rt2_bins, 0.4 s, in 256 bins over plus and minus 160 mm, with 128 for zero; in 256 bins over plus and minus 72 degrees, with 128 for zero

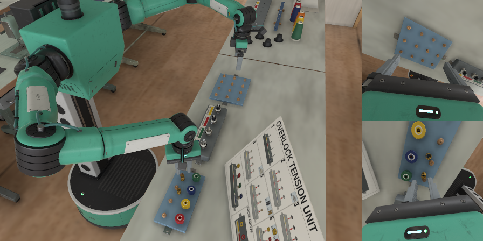R 588 -248 69, 0 -1 -100, -85 -52 0, 27. L 627 346 169, 0 0 -100, 27 -96 0, 110. Base. Camera 799 -752 848, -28 66 -70, 93 37 -2

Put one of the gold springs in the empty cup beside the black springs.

0 126 126 119 128 128 128 193 128 128 128 128 128 128 1 128 128 128
